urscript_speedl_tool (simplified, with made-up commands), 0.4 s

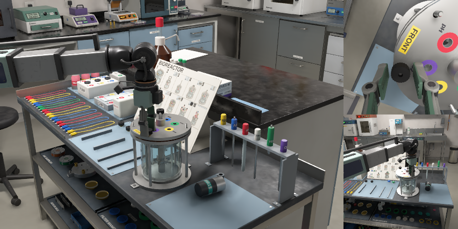R -82 506 1122, 0 100 0, 38 0 93, 36. Base. Camera 1501, -1 38 93, 100 2 0

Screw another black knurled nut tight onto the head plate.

speedl(in_tool([0.000, 0.000, 0.000, 0.00, 0.00, -2.09]), a=5)
rq_move(160)
set_base([0.000, 0.000, 0.000])
